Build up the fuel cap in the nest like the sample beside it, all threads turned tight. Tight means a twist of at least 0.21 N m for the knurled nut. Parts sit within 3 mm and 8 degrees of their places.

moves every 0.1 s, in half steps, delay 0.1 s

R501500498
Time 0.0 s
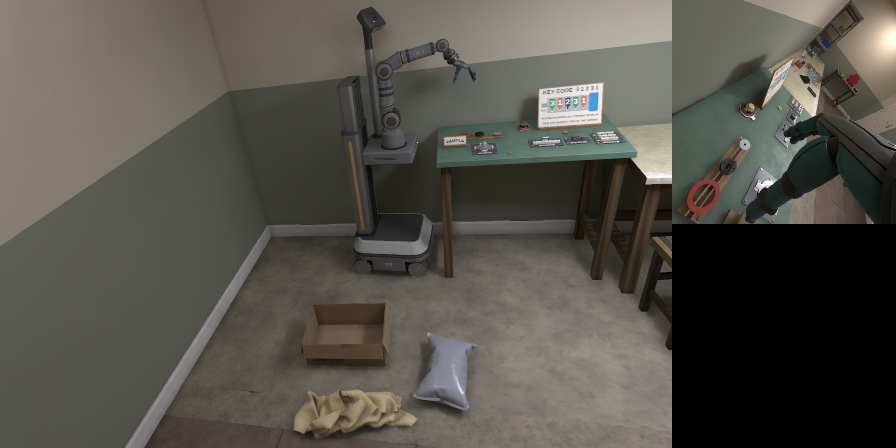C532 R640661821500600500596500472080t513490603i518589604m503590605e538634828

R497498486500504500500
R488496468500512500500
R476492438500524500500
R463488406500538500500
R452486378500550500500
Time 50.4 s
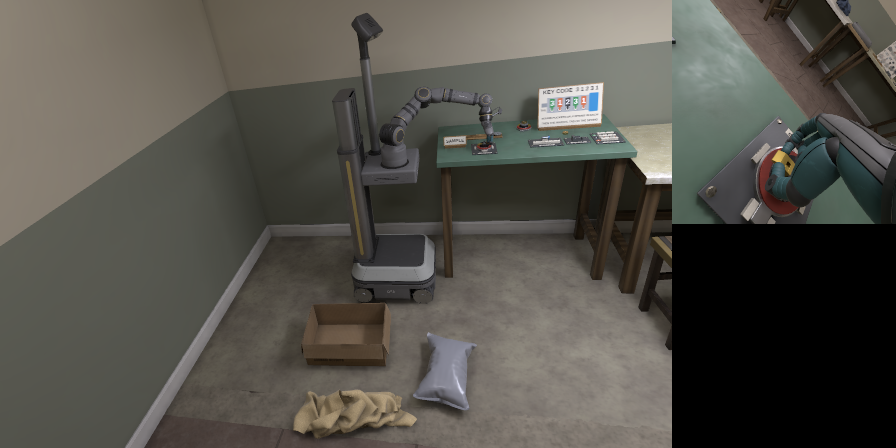C532 R660734771503599517487517402006t515526590i515551591m506538553e582669800

R499500494498500500500
R499500496488500503500
R500502500477500506500
R500504502467500507500
R501504504465500507500e508538516
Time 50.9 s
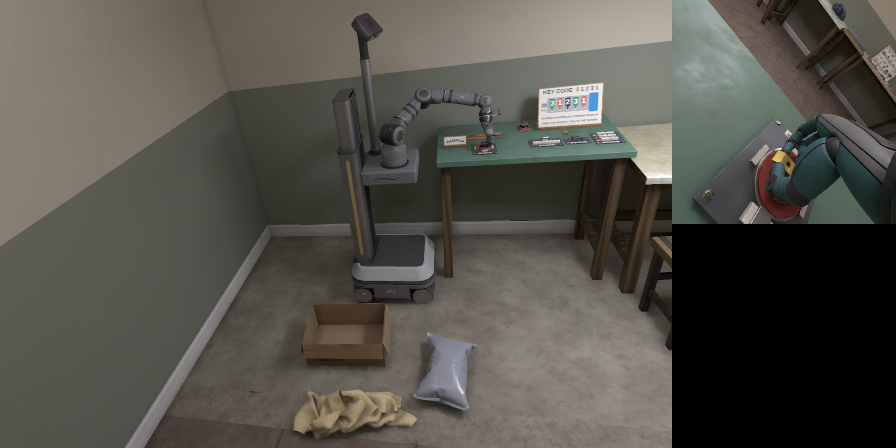C532 R659734771502599511487512402006t515526590i515551591m506538553e582671801

R501504504475500506500
R500506500
R498506499
R498506499
hold
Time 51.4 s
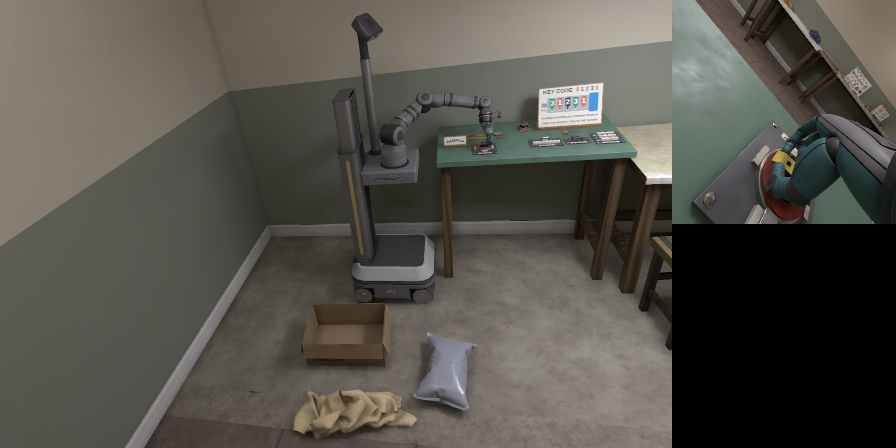C532 R659735771498600495487495401005t515526590i515550591m506538553e584677803

hold
hold
hold
R500486498
R500472498503500497500
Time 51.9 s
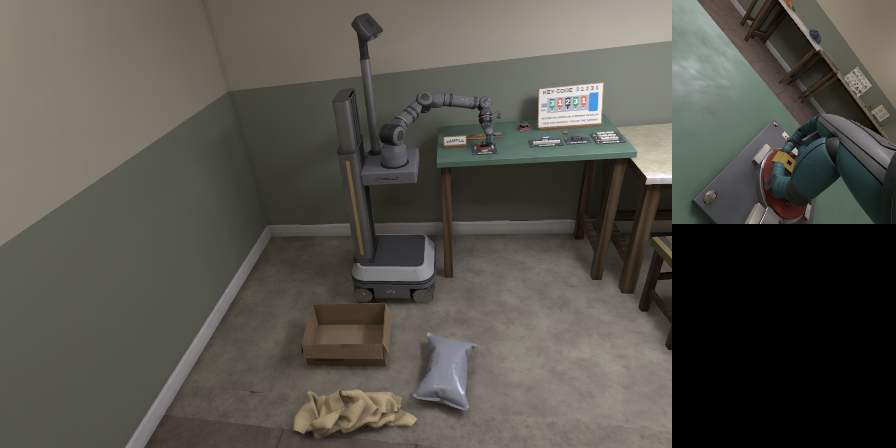C532 R659736771498600495487495401005t515526590i515551591m506538553e584677803

R500460498
R500456498506500499500
R498456499504500499500
R494456501506500499500
R482462509
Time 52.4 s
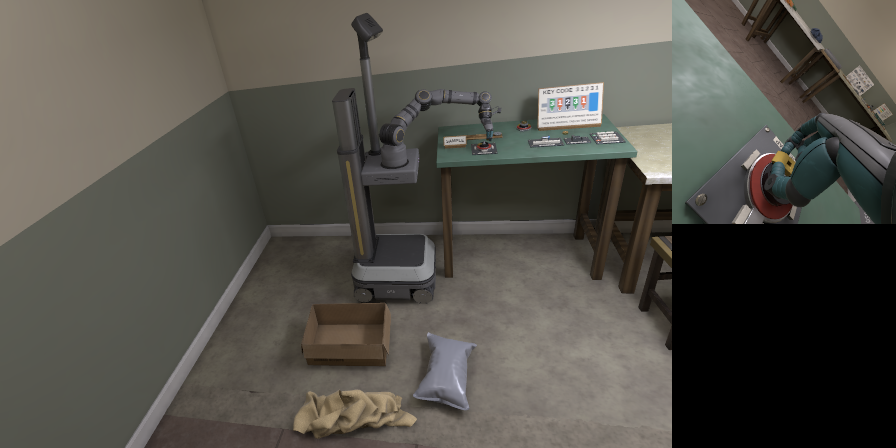C532 R659729771499600498487498401005t515526590i515550591m506538553e582673802

R472470518
R465482524
R465490524
R475498515
hold
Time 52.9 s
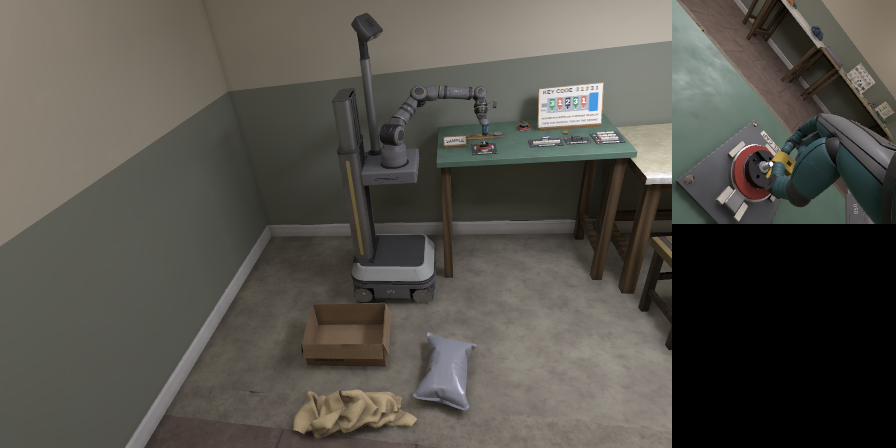C532 R654723775500600499487499401005t515526590i515550591m506538553e577668805

R496500499
hold
hold
R510506491505500495500
R521514484510502489500
R533522477514502484500
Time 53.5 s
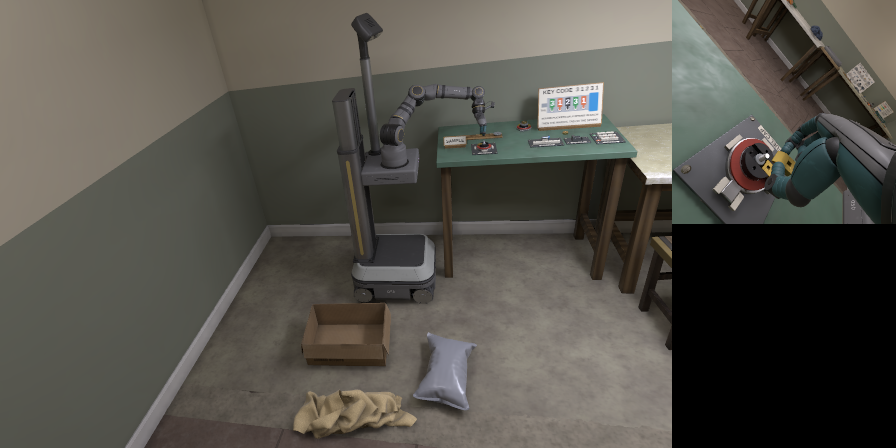C532 R652723776500600499487499401005t515526590i515550591m506538553e575667806

R537526474515502480500
R529530478515502480500
R519532485515502480500
R508530492514500482500
R503528495511500485500e489484497
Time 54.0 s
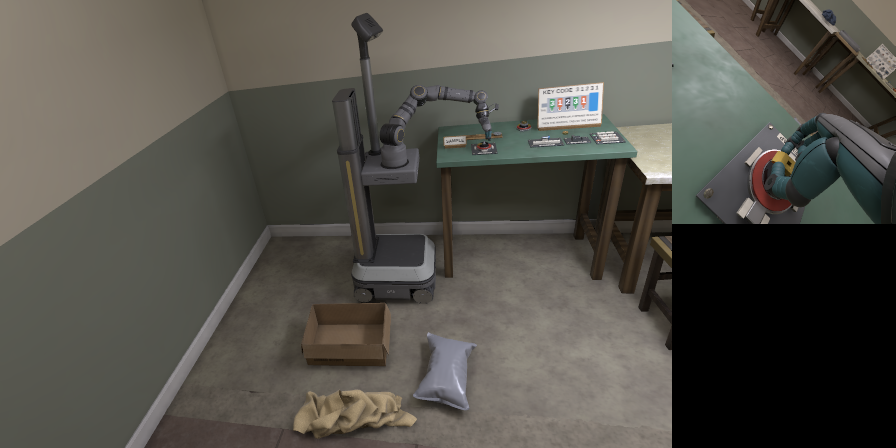C532 R659729772513599510486512402005t515526590i515550591m506538553e577667804

R499522496508500490500e493488498
R499516496
R499510496
R499504494
R498502492
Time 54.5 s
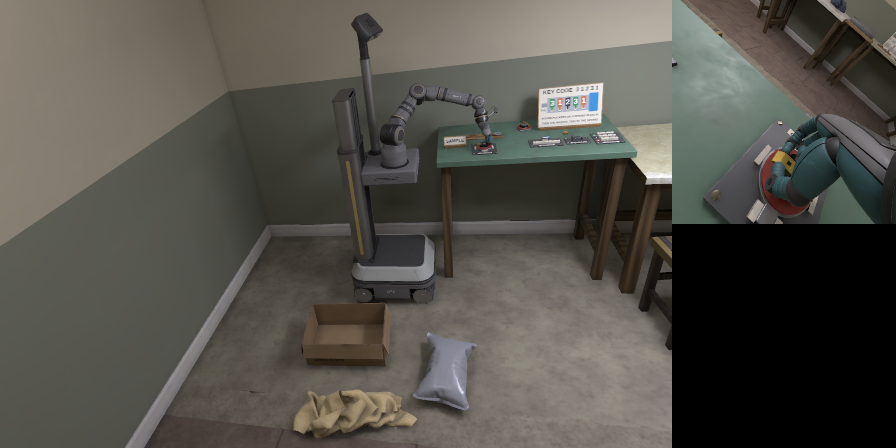C532 R660734772520597516487518403005t515526590i515551591m506538553e576665804

R498500492498500500500
R499500496488500503500
R500502500477500506500
R501504504467500508500
R501506504465500509500
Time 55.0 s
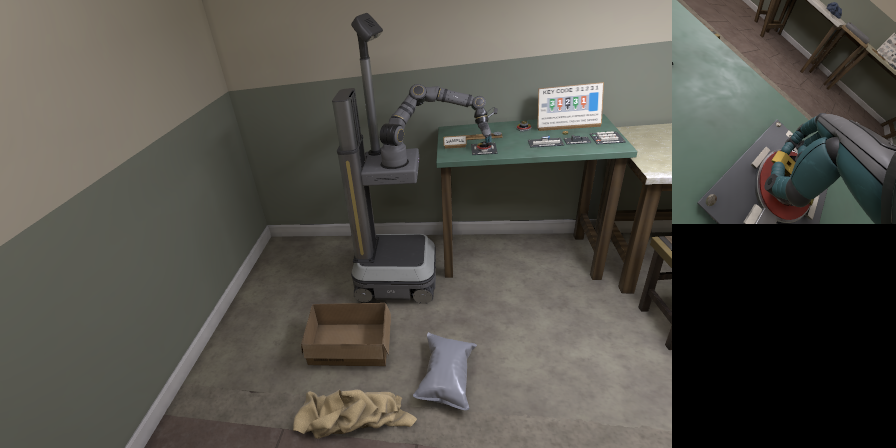C532 R659734771519598510487513402005t515526590i515550591m506538553e576667805

R501504504474500505500
R500506500486500503500
R498508500
R498508499
hold
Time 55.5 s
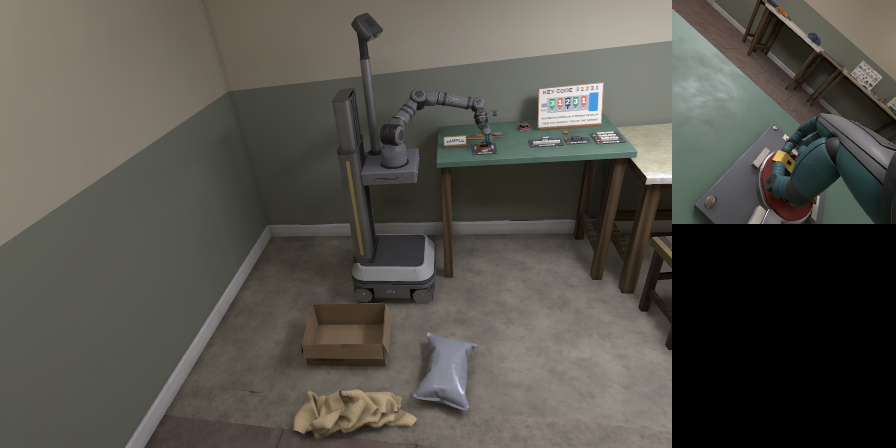C532 R660735771516599494487496401005t515526589i515551591m506538553e577674809

R500504498
hold
hold
hold
R500482498
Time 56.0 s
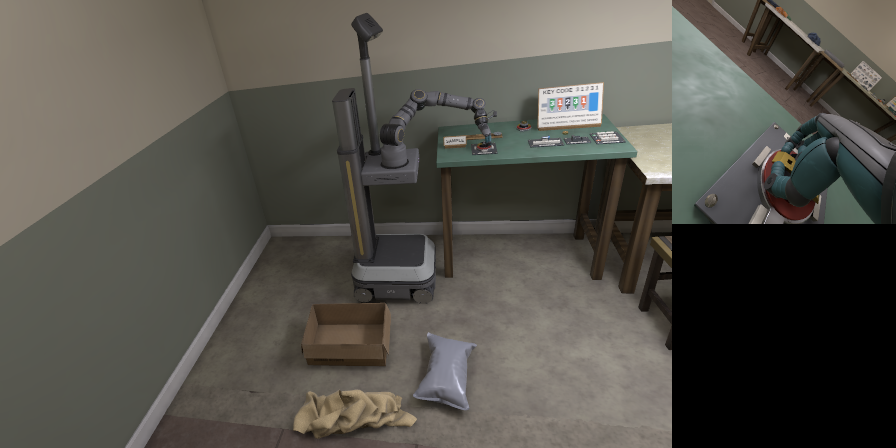C532 R659736771515599494487496401005t516526590i515551591m506538553e577674809

R500460498502500500500
R501432496504498499500t500503499
R508416490506498500500
R529422468508494506500t500504499
R553442441505490513500
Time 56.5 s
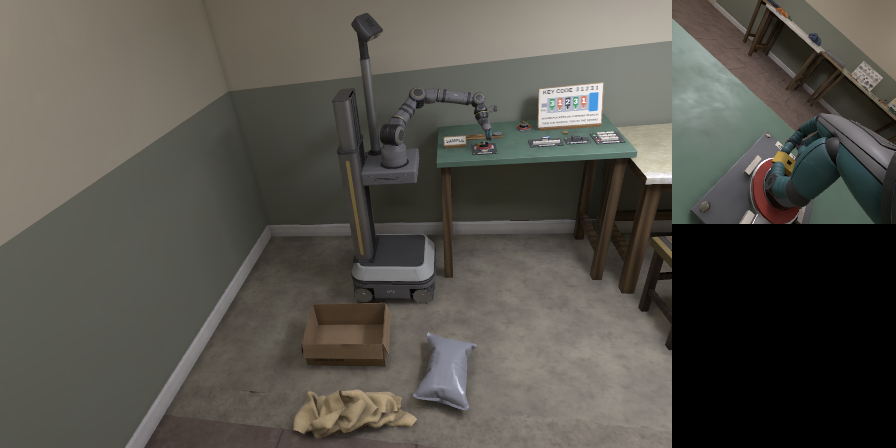C532 R660727771515599496487498401005t515526590i515550591m506538553e576670807

R574470419505486519500
R580496411504486522500
R565526425503488518500
R542554448501492512500t501506498i501495498
R520574474
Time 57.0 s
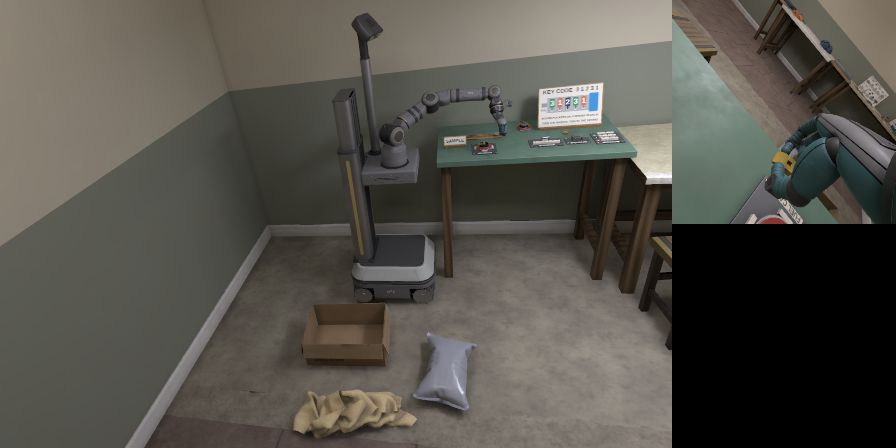C532 R673721757503600500495500400005t515526590i515550591m506538553e592676790

R510582489500498502500
R503574497
R501562498
R500544498e500510502
R500530498
